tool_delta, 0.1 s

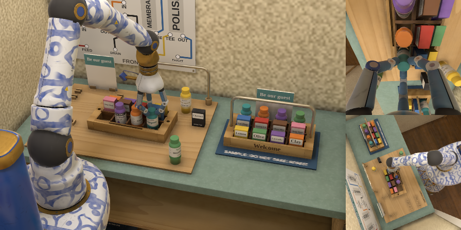R -104 980 1394, 0 100 0, 75 0 66, 21, tips 0 -18 146, 16 9 146, -17 10 146. Base. Camera 1091, -2 58 81, 100 3 0

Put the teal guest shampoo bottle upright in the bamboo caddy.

R500500500500500500502t500498500i501501500m499501500
